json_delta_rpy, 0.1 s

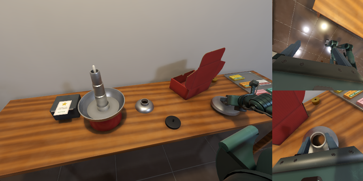R 341 -685 61, 64 -43 -64, -56 -83 0, 50. L 342 471 269, 0 0 -100, 0 -100 0, 110. Base. Head -24 39. Camera 108 -35 514, 71 -32 -63, -41 -91 0

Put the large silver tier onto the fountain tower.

{"right": {"position": {"x": 0.2, "y": -0.1, "z": 6.3}, "grip": 0.37}}
